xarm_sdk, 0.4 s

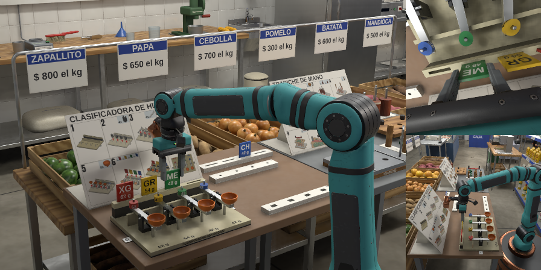R 612 263 106, 0 1 -100, -13 99 1, 51. Camera -842 872 767, 85 -42 -32, -44 -90 0
arm.set_servo_cartesian([612.0, 262.9, 105.8, 179.4, 0.3, -172.3])
arm.set_gripper_position(393)

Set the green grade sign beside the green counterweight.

arm.set_servo_cartesian([611.7, 263.0, 102.5, 179.4, 0.3, -172.3])
arm.set_gripper_position(316)
